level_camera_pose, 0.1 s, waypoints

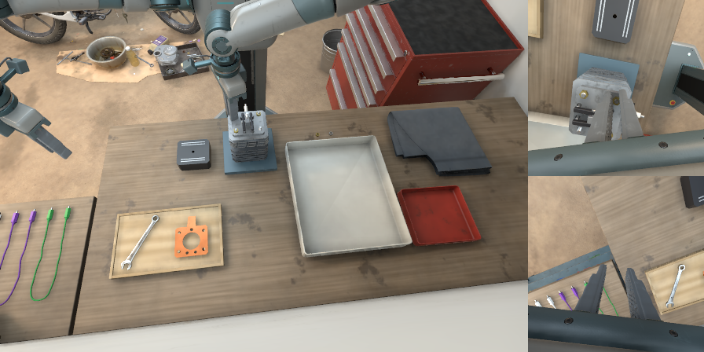R -514 586 356, 0 100 0, 91 0 -41, 33. L -81 627 513, 0 100 0, -43 0 90, 12. Base. Camera 813, 2 90 44, 100 -2 0
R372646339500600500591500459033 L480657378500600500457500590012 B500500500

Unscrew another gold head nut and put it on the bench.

R371646339500600500591500459033 L480657378500600499429500570000 B500500499
